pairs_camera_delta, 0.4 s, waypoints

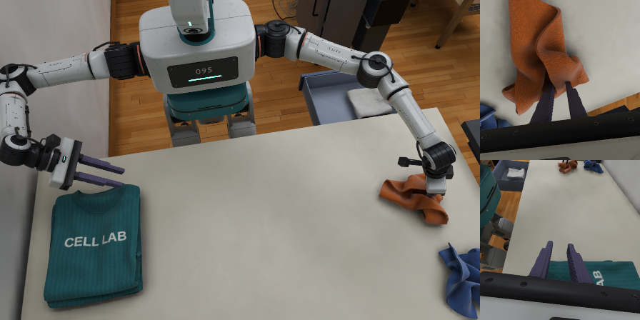R -351 51 970, 78 29 56, 0 89 -46, 32. L 624 92 1105, 38 40 83, 14 -92 37, 25. Base. Camera 1871, -2 -46 -89

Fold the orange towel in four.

R: position x=+0 y=+0 z=+0 | L: position x=+1 y=-5 z=+2 rotation rx=-0.1 ry=+0.0 rz=+0.0 grip=-10 | base forward=+0 left=+0 turn_left=+0.0
